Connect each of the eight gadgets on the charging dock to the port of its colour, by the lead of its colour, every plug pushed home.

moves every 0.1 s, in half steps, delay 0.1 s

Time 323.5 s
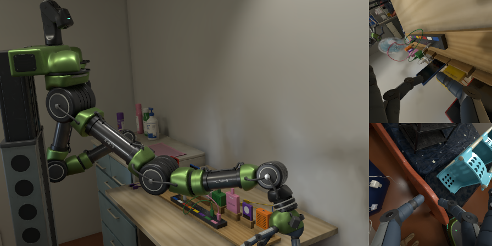C512 R550645473467584457406467507066t500479646i512604628m488521646e474598535 L470649678574542447509571570066t500520645i512396628m488479646e349635666

hold
hold
hold
R498496502500500500500
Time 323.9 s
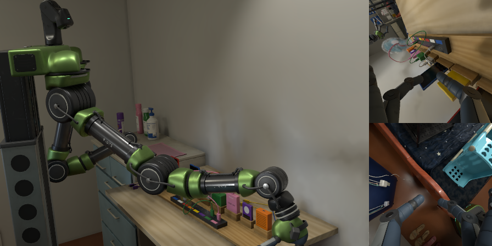C512 R551647470472588462404473509066t500479646i512604628m488521646e473598533 L471650676573541445510573567066t500520645i512396628m488479646e350635667

hold
L498500502
hold
hold
L496500503 B500500504
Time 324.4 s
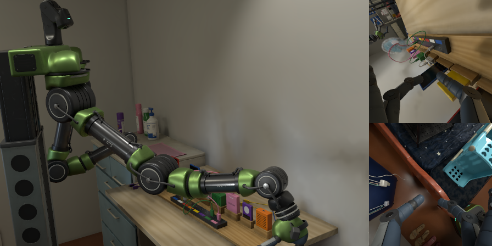C512 R551647471472588462404473510066t500479646i512604628m488521646e473598533 L471650676573541445510573567066t500520645i512396628m488479646e350635667

B498502514
B496504528
R496496503 B494506542
B493508554
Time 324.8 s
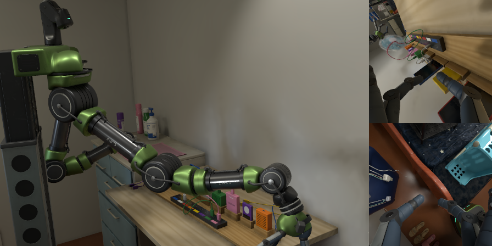C512 R560647485475588461404473502066t500479646i512604628m488521646e477598542 L465650684576541450505573568066t500520645i512396628m488479646e345635666

B491510564
B490510571
B490510574
B490510574
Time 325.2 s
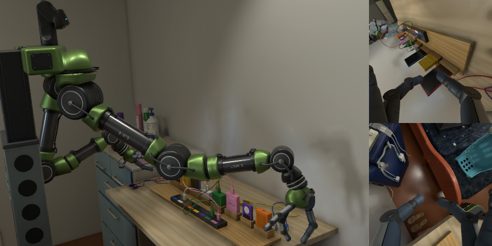C512 R578647529483588456405473483066t500479646i512604628m488521646e486598568 L444650705585541467491573567066t500520645i512396628m488479646e331635662

B490510570
B491509564
B493508555
B494506543
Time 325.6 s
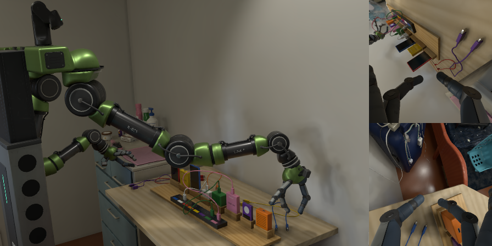C512 R586647573492588453410473465066t500479646i512604628m488521646e489598593 L422650720590541483478573565066t500520645i512396628m488479646e318635657

B496504529
B498502514
hold
hold
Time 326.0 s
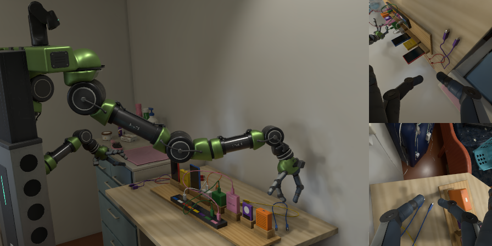C512 R587647585494588453412473460066t500479646i512604628m488521646e489598601 L415650723590541488475573563066t500520645i512396628m488479646e315635655

hold
hold
hold
Rt500499499i500492507
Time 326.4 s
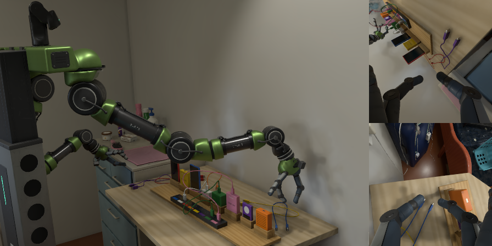C512 R587647585494588453412473460066t500479646i512604628m488521646e489598600 L415650723590541488475573563066t500520645i512396628m488479646e315635654

Rt500499500i500480515
Rt500499500i500477516
Ri500480511
Ri500487506
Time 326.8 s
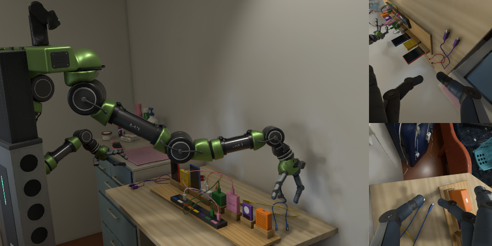C512 R587648585494588453412473460057t500478646i512582643m488521646e489598600 L415650723590541488475573563066t500520645i512396628m488479646e315635655

Ri500490504
Ri500490503
Ri500491502
Ri500493501
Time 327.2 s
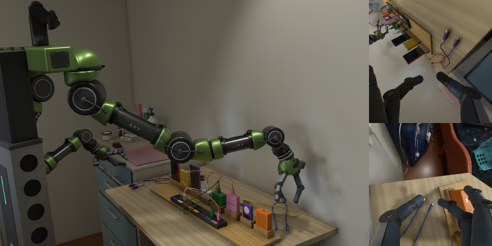C512 R587647585494588453412473460050t500478646i512569647m488521646e489598600 L415650723590541488475573563066t500520645i512396628m488479646e315635655

Ri500493501
Ri500493500
Ri500493500
Ri500493500
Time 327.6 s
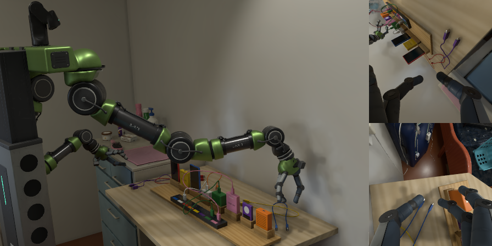C512 R587647585494588453412473460046t500478646i512560648m488521646e489598600 L415650723590541488475573563066t500520645i512396628m488479646e315635655

Ri500493499
Ri500493499
Ri500495499
R496496501i500497499
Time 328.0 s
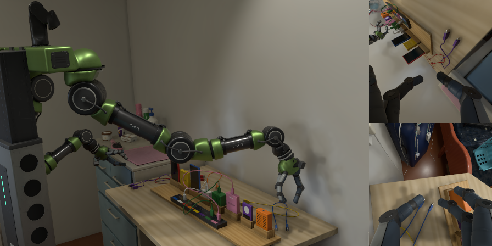C512 R587647585494588453412473460041t500478646i512552647m488521646e489598600 L415650723590541488475573563066t500520645i512396628m488479646e315635655

R495496502
hold
hold
hold
R501518504508506496500
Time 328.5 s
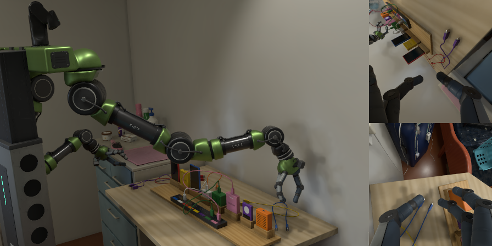C512 R587647585494588453412473460041t500478646i512551646m488521646e488598601 L415650723590541488475573563066t500520645i512396628m488479646e315635655

R503542510518510492500
R500566517531516490500
R491576524538518488500
R487568523535518492500
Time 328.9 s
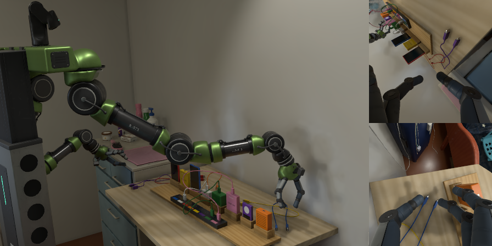C512 R588657588495594467408483464041t500478646i512551646m488521646e487600599 L415650723590541488475573563066t500520645i512396628m488479646e315635655

R487552519524512494500
R491528512
R495512507505502498500
R497502503
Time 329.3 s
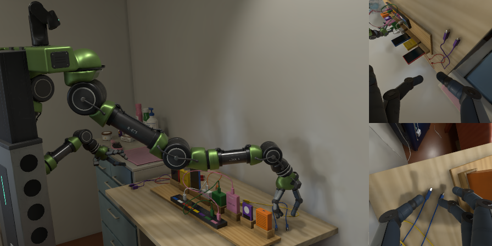C512 R586664591496597477406489468041t500478646i512551646m488521646e485603598 L415650723590541488475573563066t500520645i512396628m488479646e315635655

hold
hold
hold
R497516497500502500500
R498536495
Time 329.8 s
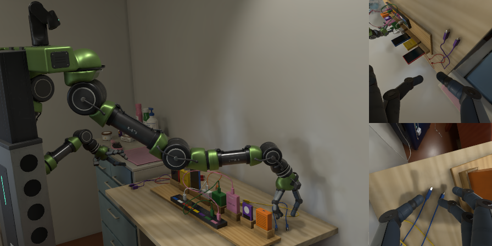C512 R586665591497597478406489468041t500478646i512551646m488521646e485603597 L415650723590541488475573563066t500520645i512396628m488479646e315635655

R498550493500504500500
R500548494
R499544496
R497538497
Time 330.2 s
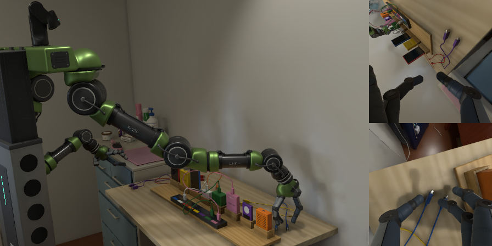C512 R586672590496597478405489470041t500478646i512551646m488521646e487601597 L415650723590541488475573563066t500520645i512396628m488479646e315635655

R496524499
hold
hold
Rt500498500
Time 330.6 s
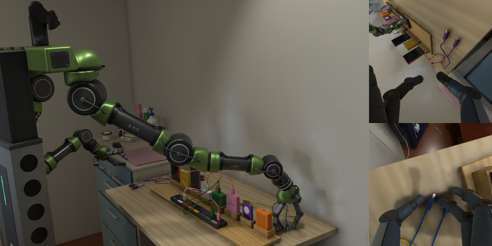C512 R587677590496597478405490470040t500479645i512551646m488521646e488599597 L415650723590541488475573563066t500520645i512396628m488479646e315635655

hold
Rt500497500
R495498502t500496501
R492492504t500495502
R494490504
R495492502t500497502
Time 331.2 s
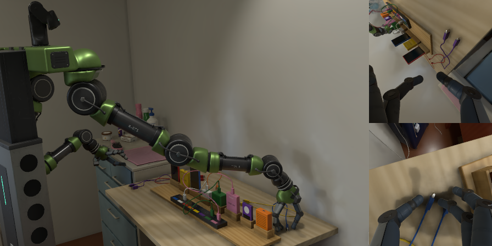C512 R586677590496597478405489470043t500476646i512551646m488521646e487600597 L415650723590541488475573563066t500520645i512396628m488479646e315635655

Rt500500501
Rt500503499
Rt500504498
R497498501
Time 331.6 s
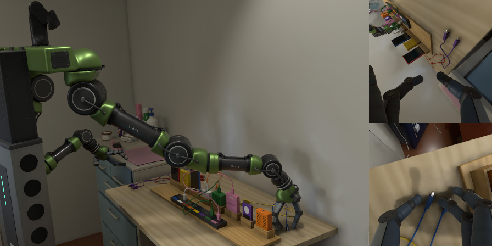C512 R586676590496597478405489470043t500476647i512551646m488521646e487601597 L415650723590541488475573563066t500520645i512396628m488479646e315635655

hold
hold
Rt500509500m500490500
Rt500515500m500484498
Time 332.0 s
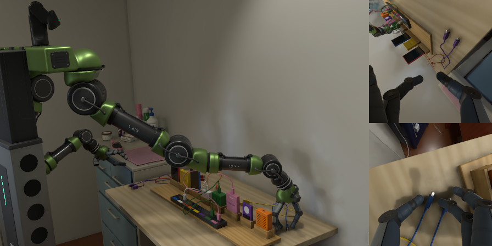C512 R586676590496597478405489470040t500478645i512551646m488521646e487600597 L415650723590541488475573563066t500520645i512396628m488479646e315635655

Rm500483497
hold
Rt500505499m500490497
Rt500507497m500485494
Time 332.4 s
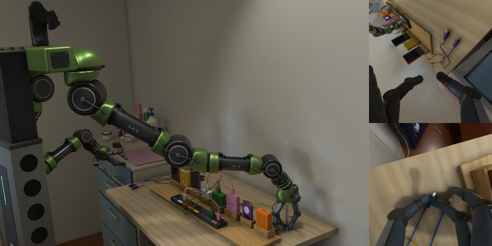C512 R586676590496597478405489470023t500489646i512551646m488509645e487600597 L415650723590541488475573563066t500520645i512396628m488479646e315635655

Rt500510495m500481490
Rt500512494m500479488
Rt500515492m500479487
Rt500517491m500479487
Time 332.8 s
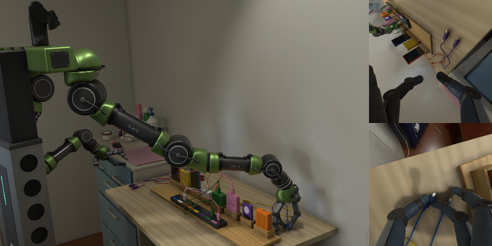C512 R586676590496597478405489470022t500490646i512551646m488506645e487600597 L415650723590541488475573563066t500520645i512396628m488479646e315635655

hold
hold
Rt500488500m500515501
Rt500482499m500514500
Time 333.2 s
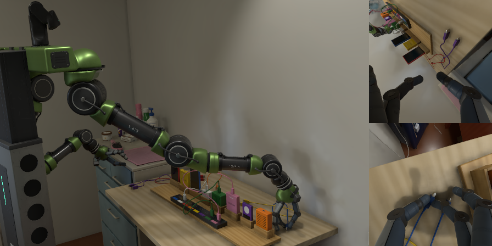C512 R586676590496597478405489470021t500491645i512551646m488507644e487600597 L415650723590541488475573563066t500520645i512396628m488479646e315635655

Rm500514500
Rt500492500m500509501
Rt500504501m500500502
Rt500507501m500496502
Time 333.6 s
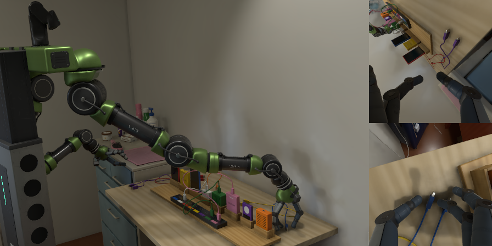C512 R586676590496597478405489470044t500475644i512551646m488522645e487600597 L415650723590541488475573563066t500520645i512396628m488479646e315635655

Rt500507501
Rm500496500
Rm500498500
hold
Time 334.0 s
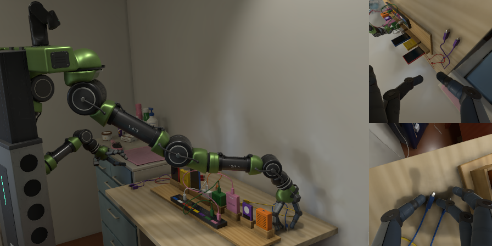C512 R586676590496597478405489470034t500482645i512551646m488517646e487600597 L415650723590541488475573563066t500520645i512396628m488479646e315635655

hold
R496502499
R495506496
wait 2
R496502499
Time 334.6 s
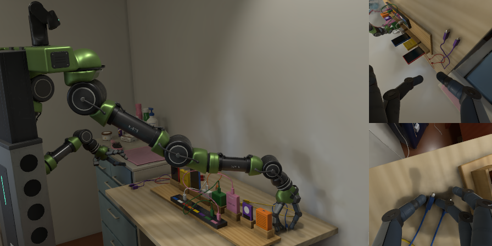C512 R586677590496597478405489470034t500483645i512551646m488516646e487600597 L415650723590541488475573563066t500520645i512396628m488479646e315635655

Rt500500501
hold
Rt500499501
Rt500498501
Rt500497501
Rt500505500m500486496
Rt500514498
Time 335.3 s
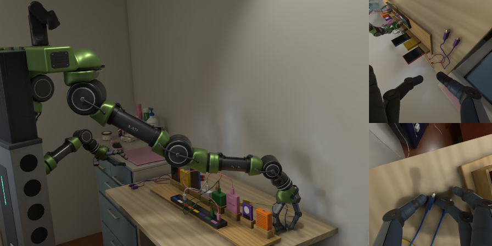C512 R586677590496598478405490470033t500483646i512551646m488516646e487600597 L415650723590541488475573563066t500520645i512396628m488479646e315635655

Rm500489497
Rm500493498
Rt500507499m500487496
Rm500482493
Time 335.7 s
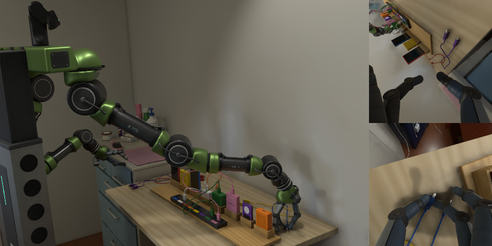C512 R586677590496597478405490470022t500491646i512551646m488509645e487600597 L415650723590541488475573563066t500520645i512396628m488479646e315635655

Rm500481492
Rm500479489
Rm500478487
hold
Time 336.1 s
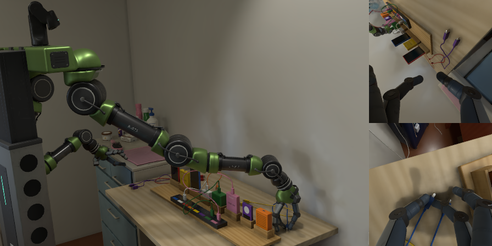C512 R586677590496597478405490470021t500490647i512551646m488507646e487600597 L415650723590541488475573563066t500520645i512396628m488479646e315635655

hold
R496494492
R496484482
R499476468
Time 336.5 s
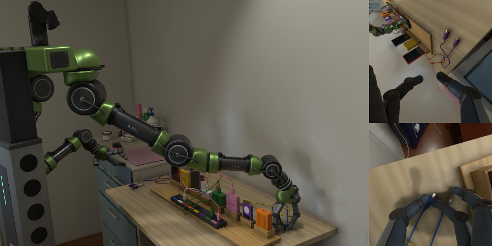C512 R586677590496597478405489470022t500490647i512551646m488506645e487600597 L415650723590541488475573563066t500520645i512396628m488479646e315635655

R500472460m500496498
R501474449m500493496
R504478442m500490494
R506480436m500485491
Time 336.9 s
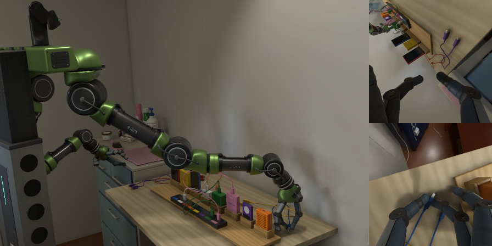C512 R586673582496597478405489470022t500490647i512551646m488508645e487600593 L415650723590541488475573563066t500520645i512396628m488479646e315635655

R503482433m500482489
R501480434m500479487
R495480437
R494478440
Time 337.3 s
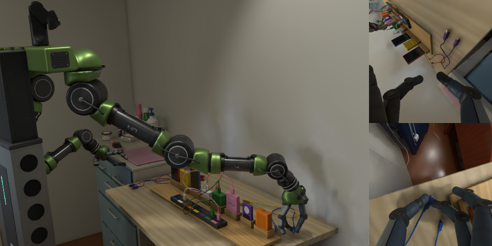C512 R587670572496597478405489470022t500489648i512551646m488507644e488598588 L415650723590541488475573563066t500520645i512396628m488479646e315635655

R493478444
R493480450
R494484459
R494488475
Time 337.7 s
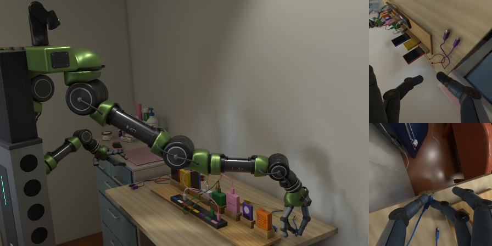C512 R587667561496597478405489470022t500488648i512551646m488505643e488597583 L415650723590541488475573563066t500520645i512396628m488479646e315635655

hold
hold
hold
hold
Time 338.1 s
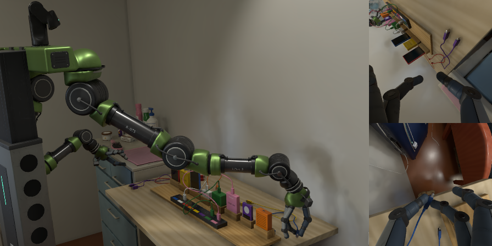C512 R586666559496597478405489470022t500488648i512551646m488505643e488597582 L415650723590541488475573563066t500520645i512396628m488479646e315635655

hold
hold
hold
hold
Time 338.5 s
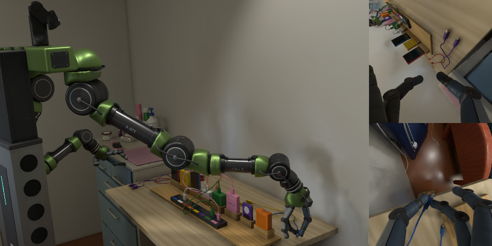C512 R586666559496597478405489470022t500488648i512551646m488505643e488597582 L415650723590541488475573563066t500520645i512396628m488479646e315635655

hold
hold
hold
R494496487
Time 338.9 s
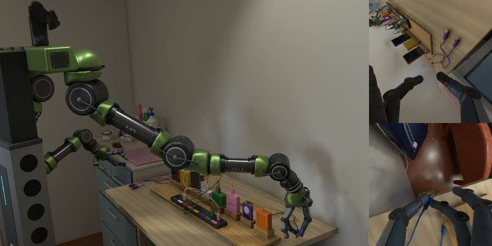C512 R586666559496597478405489470022t500488648i512551646m488505643e488597582 L415650723590541488475573563066t500520645i512396628m488479646e315635655

R490496475
R485494460
R480494455
R480492450
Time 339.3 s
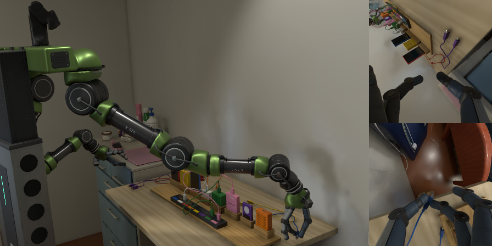C512 R585666555496597478405489470022t500488648i512551646m488505643e486599580 L415650723590541488475573563066t500520645i512396628m488479646e315635655

R480492450
R483494453
R483494460
R488496474
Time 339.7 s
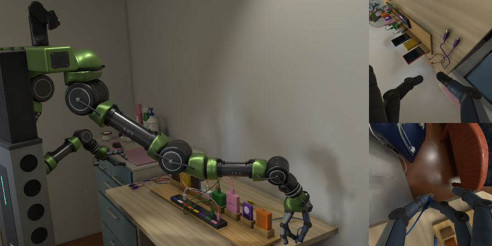C512 R583665547496597478405489470022t500488648i512551646m488504643e485600577 L415650723590541488475573563066t500520645i512396628m488479646e315635655

hold
hold
hold
hold
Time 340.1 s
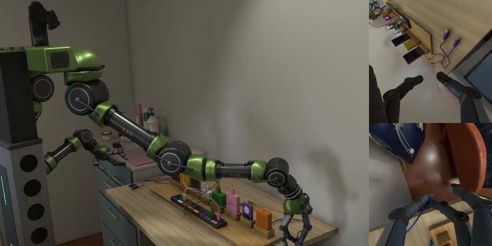C512 R582665544496597478405489470022t500488648i512551646m488504643e484600575 L415650723590541488475573563066t500520645i512396628m488479646e315635655

hold
hold
hold
hold
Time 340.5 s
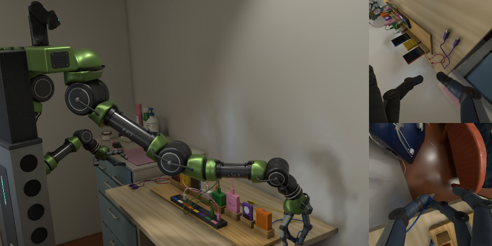C512 R582665544496597478405489470022t500488648i512551646m488504642e484600575 L415650723590541488475573563066t500520645i512396628m488479646e315635655

hold
hold
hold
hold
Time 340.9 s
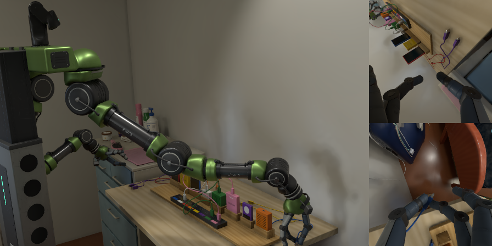C512 R582665544496597478405489470022t500487648i512551646m488504642e484600575 L415650723590541488475573563066t500520645i512396628m488479646e315635655

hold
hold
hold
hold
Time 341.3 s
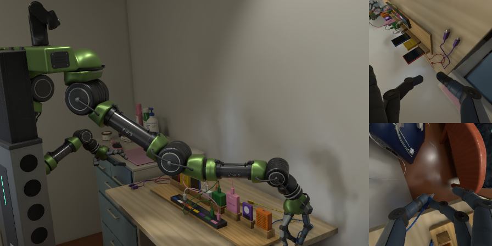C512 R582665544496597478405489470022t500487648i512551646m488504642e484600575 L415650723590541488475573563066t500520645i512396628m488479646e315635655

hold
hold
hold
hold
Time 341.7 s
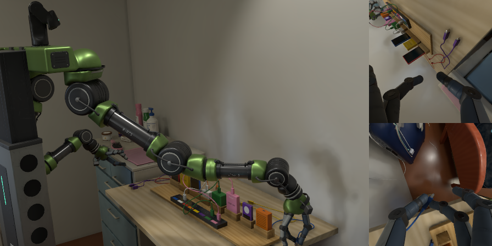C512 R582665544496597478405489470022t500487648i512551646m488503642e484600575 L415650723590541488475573563066t500520645i512396628m488479646e315635655

R499468502498496499500 L505498493500504500500
R505436504499488497500 L516496485504510501500
R514392507501478492500 L538490467510524502500
R519364511505468485500 L558486451518536502500
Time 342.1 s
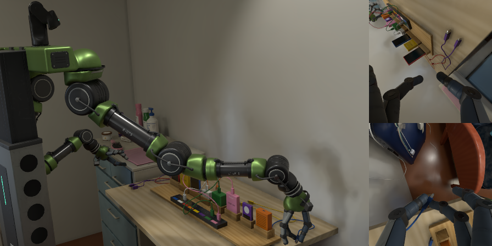C512 R582659544498597477407490466023t500487648i512551646m488503642e484600575 L417650722590542486477572565066t500520645i512396628m488479646e315636657

R520346516513464477500 L575480440526544503500
R518342521519464471500 L583478435533548503500
R514340524525466467500 L585474437536546500500
R512340526526468463500 L584472439539544499500
